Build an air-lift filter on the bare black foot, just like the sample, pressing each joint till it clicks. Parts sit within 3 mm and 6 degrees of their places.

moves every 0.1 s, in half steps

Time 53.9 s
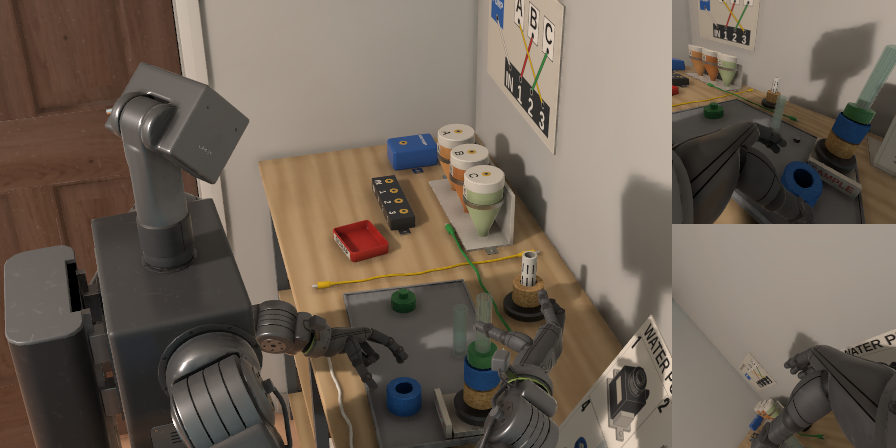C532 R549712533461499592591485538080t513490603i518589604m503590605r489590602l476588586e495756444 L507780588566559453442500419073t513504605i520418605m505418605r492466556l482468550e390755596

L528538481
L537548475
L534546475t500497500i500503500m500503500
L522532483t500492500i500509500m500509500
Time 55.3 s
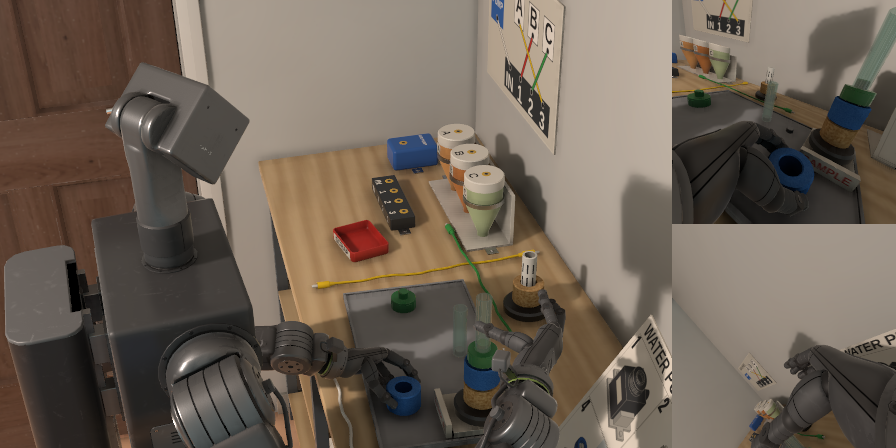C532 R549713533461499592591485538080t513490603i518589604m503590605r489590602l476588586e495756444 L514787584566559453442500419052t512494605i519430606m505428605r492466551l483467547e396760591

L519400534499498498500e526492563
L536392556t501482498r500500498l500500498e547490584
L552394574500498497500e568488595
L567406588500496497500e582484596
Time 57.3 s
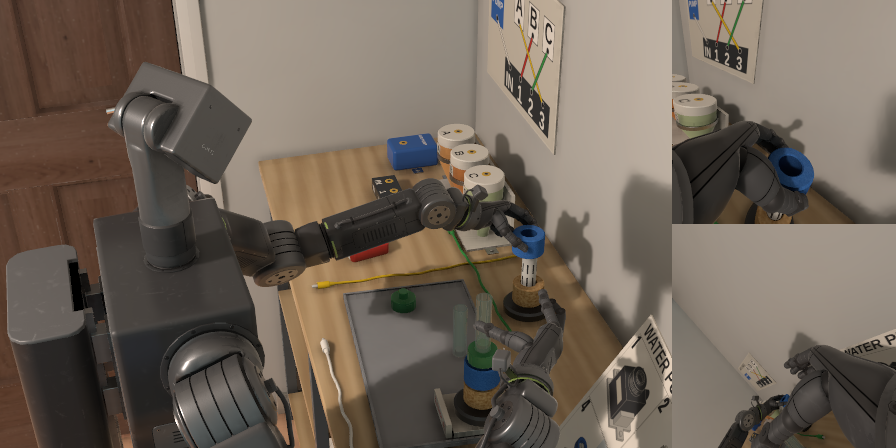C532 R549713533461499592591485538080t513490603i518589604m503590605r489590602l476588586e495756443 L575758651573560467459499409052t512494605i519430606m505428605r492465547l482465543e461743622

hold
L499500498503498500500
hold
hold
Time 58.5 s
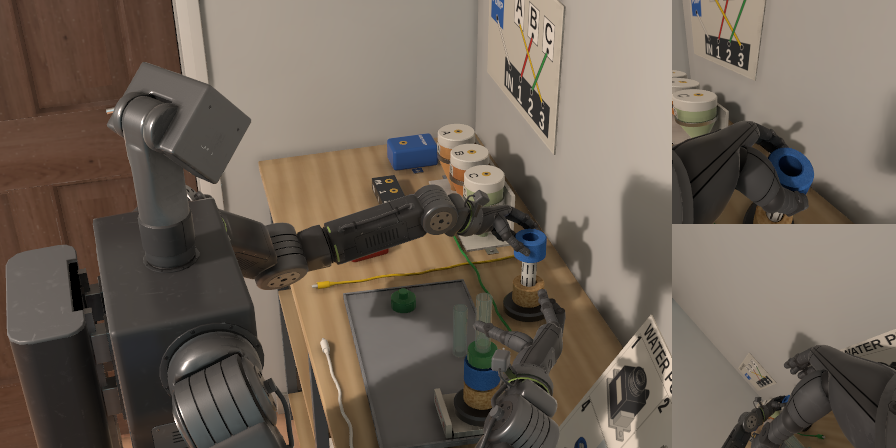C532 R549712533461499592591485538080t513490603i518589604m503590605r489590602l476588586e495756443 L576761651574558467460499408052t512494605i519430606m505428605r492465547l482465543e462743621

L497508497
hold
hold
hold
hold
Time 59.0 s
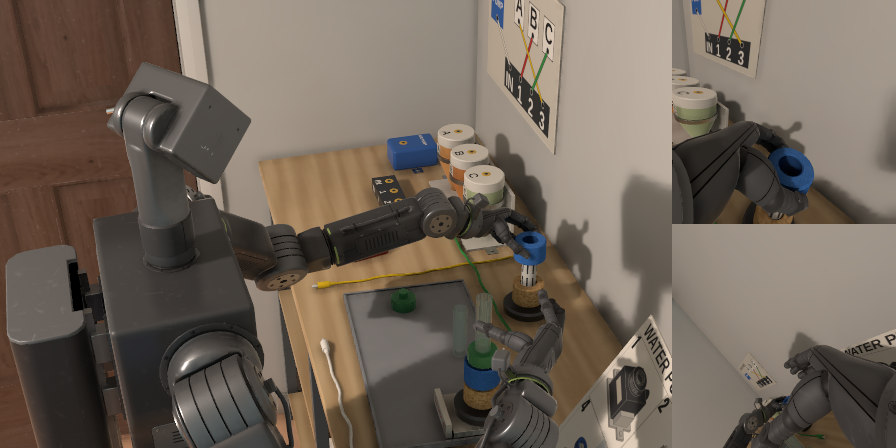C532 R549712533461499592591485538080t513490603i518589604m503590605r489590602l476588586e495756443 L576762651574558467460499408052t512494605i519430606m505428605r492465547l482465543e462744621

hold
hold
L497496497
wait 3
L499514498
L499532498
L499552498
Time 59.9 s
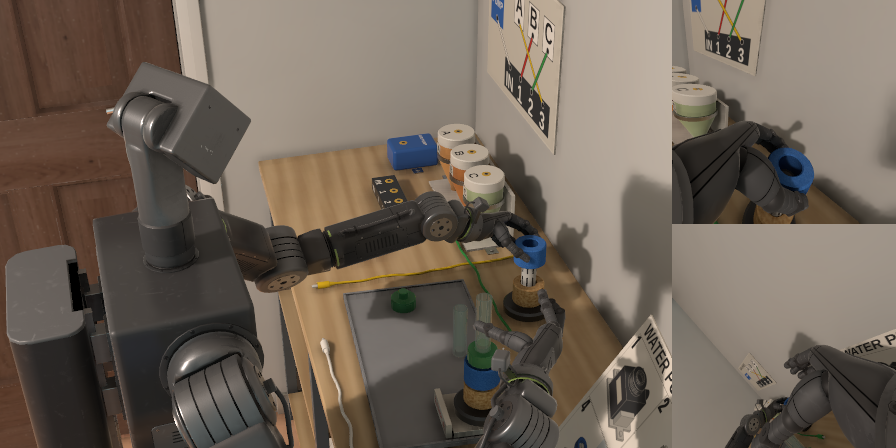C532 R549712533461499592591485538080t513490603i518589604m503590605r489590602l476588586e495756443 L576764651574558467460499408052t512494605i519430606m505428605r492465547l482465543e462744620

L497560497
L496556498
L497546497t500487499i500505499m500507499r500499500
L499530498t500495500i500502500m500502500
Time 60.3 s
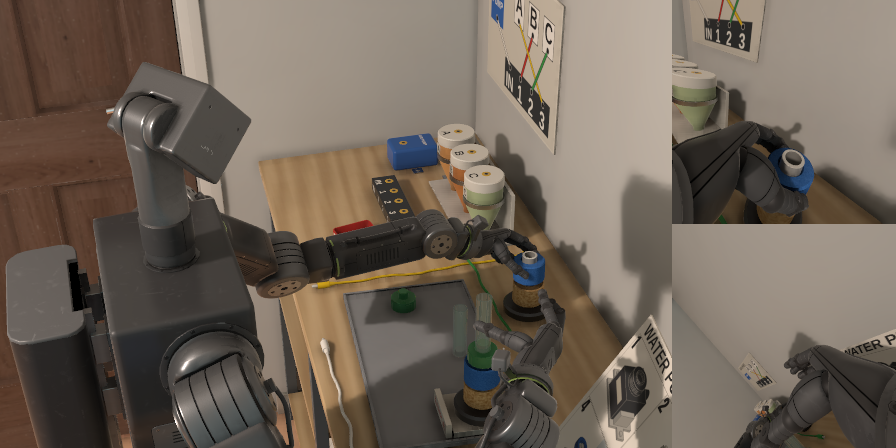C532 R549712533461499592591485538080t513490603i518589604m503590605r489590602l476588586e495756443 L576774651574558467460499408053t512494605i519430605m505428605r492464547l482465543e462746618

L499516498t500501500i500499500m500499500r500501500
L497506500t500501500i500499500m500499500r500501500
Lt500502500i500498500m500498500
Lt500502500i500497500m500498500
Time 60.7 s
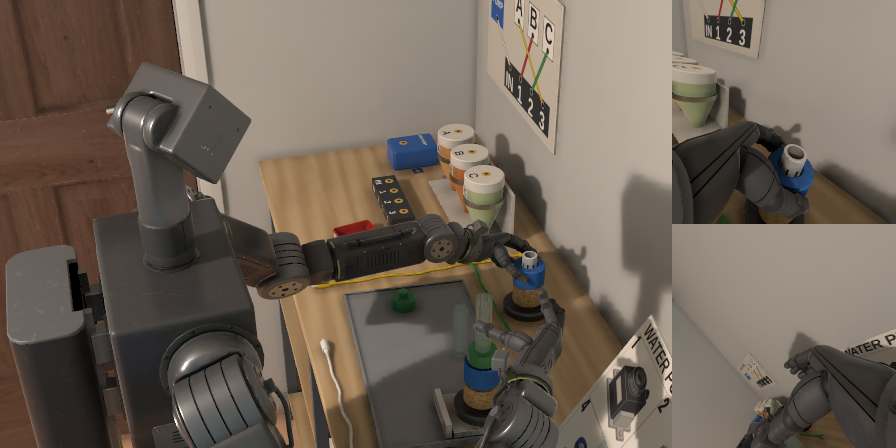C532 R549712533461499592591485538080t513490603i518589604m503590605r489590602l476588586e495756443 L576775651575558467460499408057t512496605i519428605m505426605r492465547l482465543e463746618

Lt500504500i500495500m500495500r500500501l500500501
Li500495500r500502502l500501503
Lr500501505l500502505
L486492502t501504500i500495500m500496500
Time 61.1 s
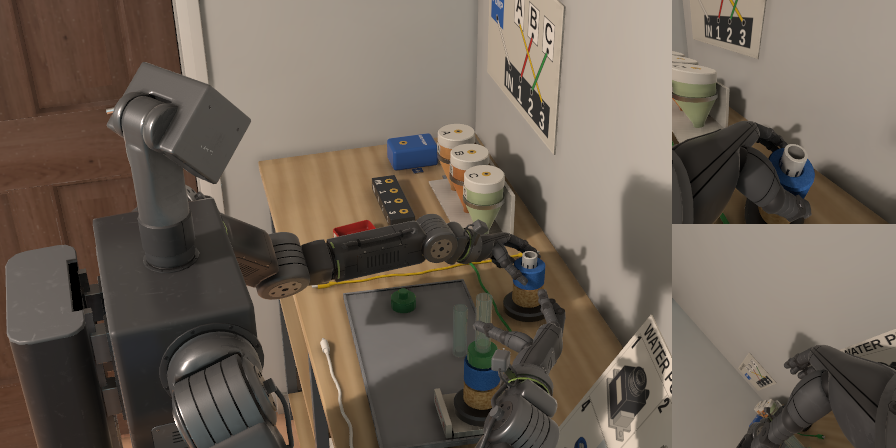C532 R549713533461499592591485538080t513490603i518589604m503590605r489590602l476588586e495756443 L576775651574558467460499408065t512500605i519422606m505422605r492467551l482467546e463746618

L465480512m500496500r500500503
L441474517500498500500t500503500i500497500r500500502l501500501e441504530
L425478518500496500500r500500502l501500501
L407492512501492502500t500495500i500504500m500505500r500500503l500500502
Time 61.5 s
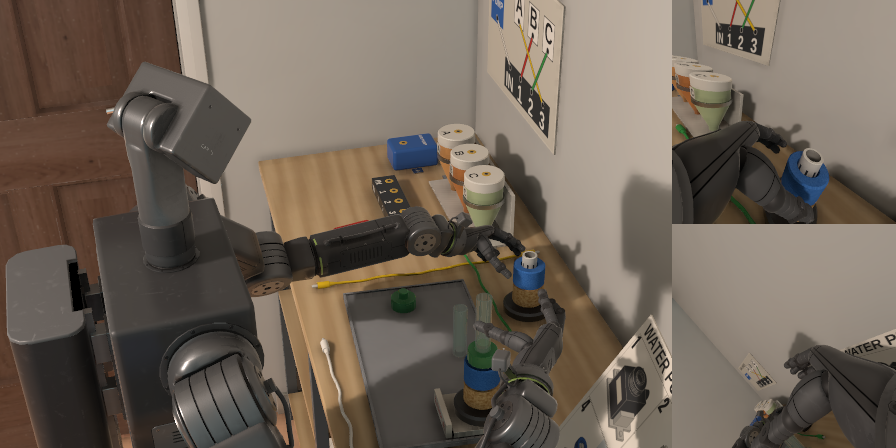C532 R549712533461499592591485538080t513490603i518589604m503590605r489590602l476588586e495756443 L567772654575559469462500408073t513503605i520418606m505418605r492466554l482467548e455747621

L388508503501488502500t500495500m500505500l500500502
L371520499500486503500
L359524497500484503500t500497500
L354526498501482502500t500491500i500504500m500504499r500499498l500499499
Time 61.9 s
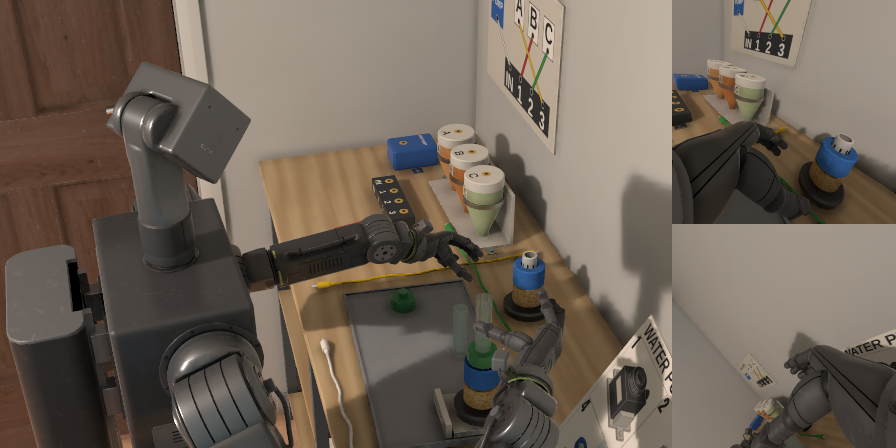C532 R549712533461499592591485538080t513490603i518589604m503590605r489590602l476588586e495756443 L547775654576560475469499405062t513497605i520423606m505423605r492466556l482467550e437752621

L351526498501482502500t500498500i501500500m501501500r500499500l500499500
L351526498501482502500t500502500i501500500
L353526499501482502500i500499500r500500501l500500501e375506458
L361524500501482502500m500499500
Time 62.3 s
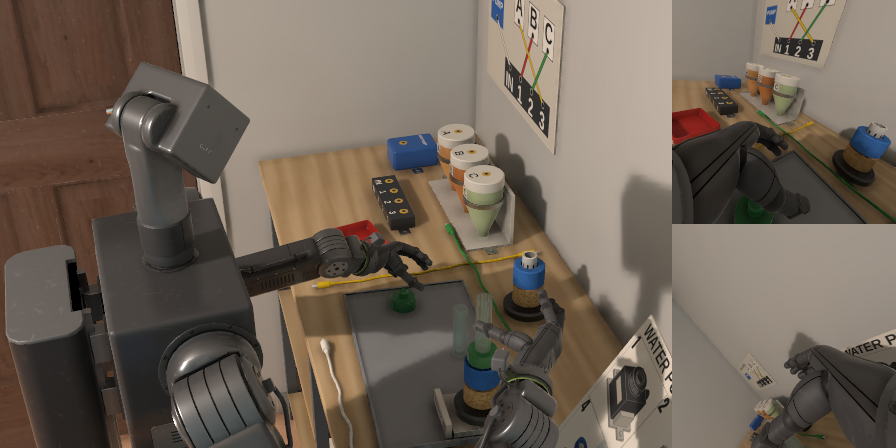C532 R549712533461499592591485538080t513490603i518589604m503590605r489590602l476588586e495756443 L524780654578561483479500402061t513497605i520423606m506424605r492466555l482467550e416756615

L374522499501484502500
L402516498501488502500
L441510499
hold
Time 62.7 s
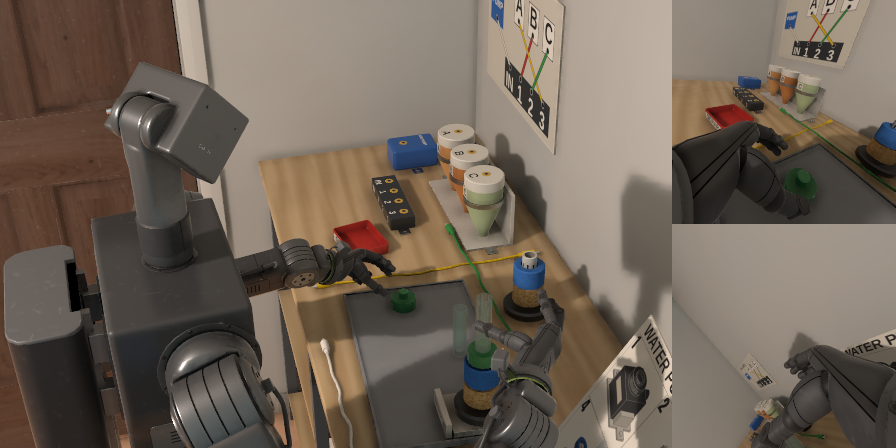C532 R549712533461499592591485538080t513490603i518589604m503590605r489590602l476588586e495756444 L510782655578561488485500401062t513498605i520423606m506423605r492466556l482467550e402755609

hold
hold
hold
L516518494
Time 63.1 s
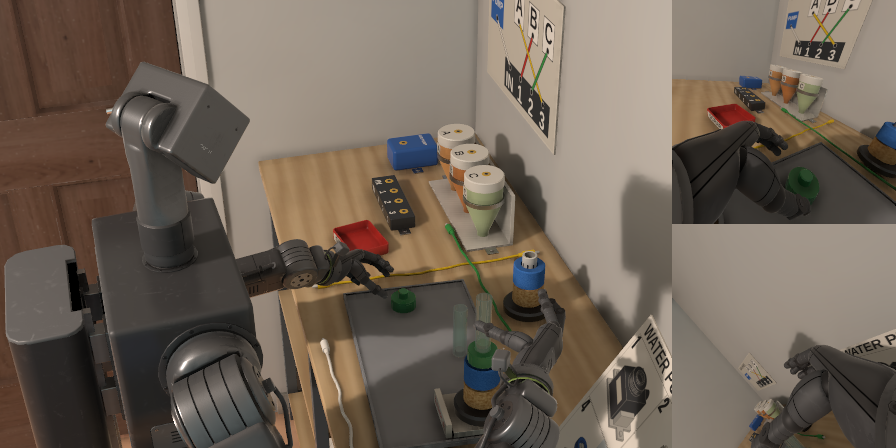C532 R549712533461499592591485538080t513490603i518589604m503590605r489590602l476588586e495756444 L509782655578561488485500401062t513498605i520423606m506423605r492466556l482467550e401755608

L534538494
L546550492
L544548493t500498500i500502500m500503500
L529532493t500493500i500507500m500508500
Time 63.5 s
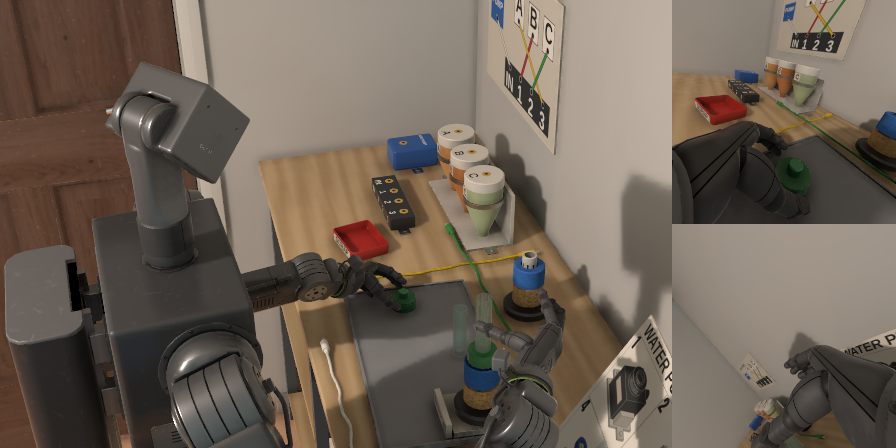C532 R549713533461499592591485538080t513490603i518589604m503590605r489590602l476588586e495756444 L515789654578561488485500401061t513497605i520424606m506424605r492466556l482467550e408759606

L513516497t500489500i500511500m500512500
L503506497t500489500i500511500m500510500
Lt500497500i500501500m500502500
Lt500492499i500501500m500503499r500500498l501500498
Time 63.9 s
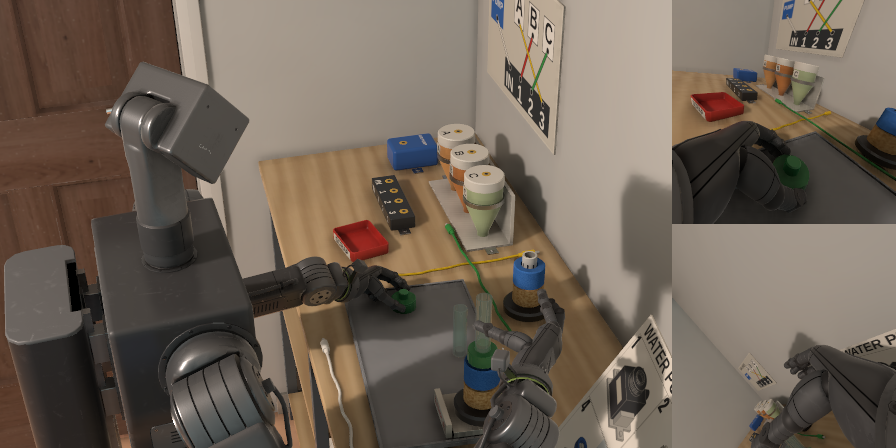C532 R549712533461499592591485538080t513490603i518589604m503590605r489590602l476588586e495756443 L517791654578561488485500401044t513489605i520433606m506432605r492466555l482467550e410760605

Lt501486498i499504499m500506498
Lt501485498i499506499m499508498r500500497
Lt500484497i499509499m499511498l500500498
Lt500484497r500500498
L499496498m500511498r500500498l500500498
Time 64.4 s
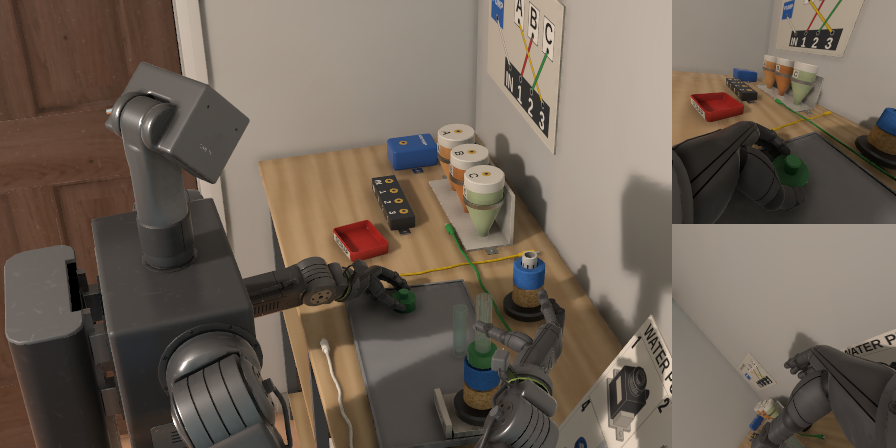C532 R549712533461499592591485538080t513490603i518589604m503590605r489590602l476588586e495756443 L517791654578561489485500401042t513488604i520434605m505433605r492466552l482467547e411760605

L509480498r500500498l501500498
L521462497e514494519
L550440496t501483497r500500498l500500498
L575428495498500501500
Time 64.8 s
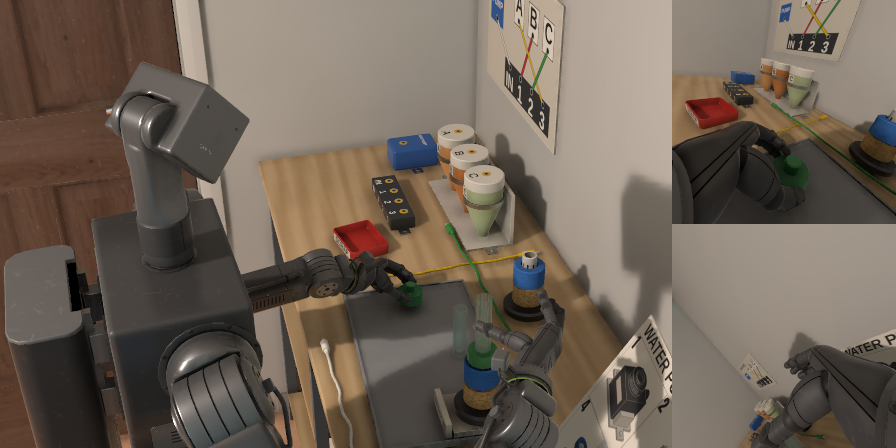C532 R549712533461499592591485538080t513490603i518589604m503590605r489590602l476588586e495756444 L522786653578561489485500401041t513488604i520435605m505434605r492466550l482467545e412760607

L598418494
L611416493t500483497r500499498l500499499
L619416493
L624418492
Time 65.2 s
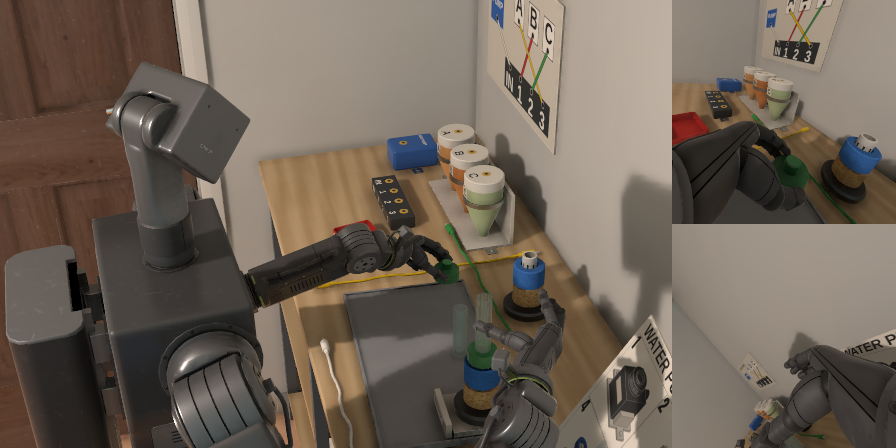C532 R549712533461499592591485538080t513490603i518589604m503590605r489590602l476588586e495756443 L540773653578562488485499401041t513488604i520435605m505434605r492465548l482466544e428760611

L625422494501500502500e632476517
L628426491r499499499l500499499e635468511
L631440491
L631454491
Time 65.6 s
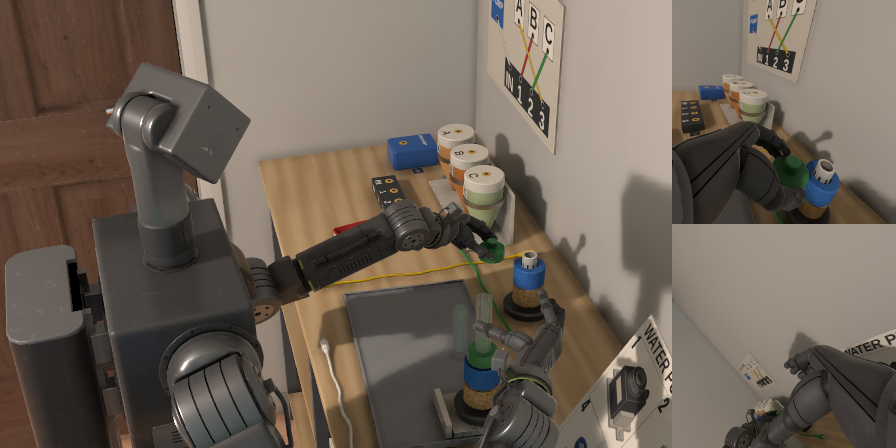C532 R549713533461499592591485538080t513490603i518589604m503590605r489590602l476588586e495756443 L561763652577563488485500401041t512488604i520435605m505434605r491464547l482465543e450756613

L615476492
L593492493501500502500
L557500495
L529502496
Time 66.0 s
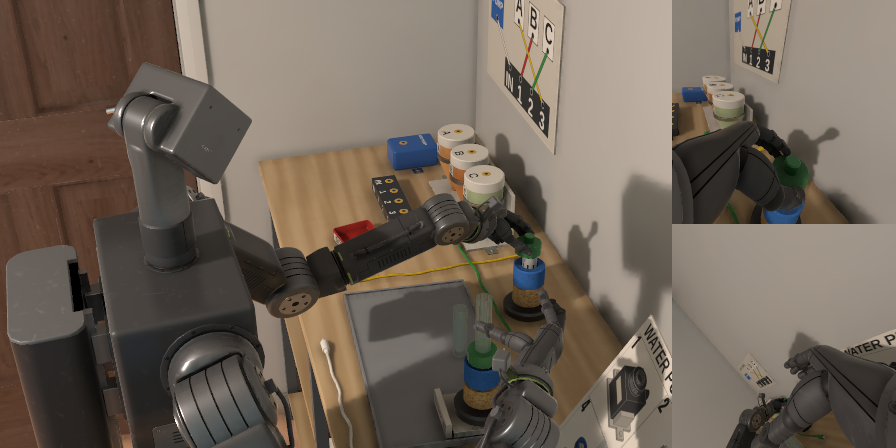C532 R549713533461499592591485538080t513490603i518589604m503590605r489590602l476588586e495756443 L575761651577563488485500401041t512488604i520435605m505434605r491464547l482465543e466750610

hold
hold
hold
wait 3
L497502500499500498500
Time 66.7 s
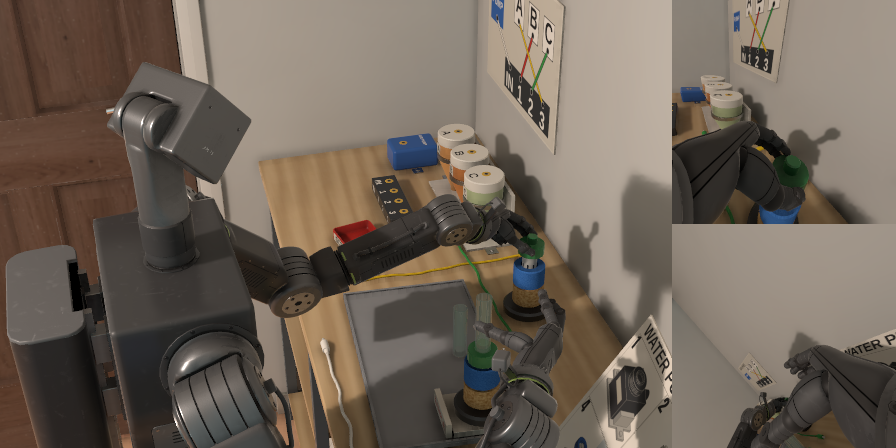C532 R549713533461499592591485538080t513490603i518589604m503590605r489590602l476588586e495756443 L576761651577563489485500401041t512488604i520435605m505434605r491464547l482465543e467749610

L497506503
L497508503
L497510500
L497510500
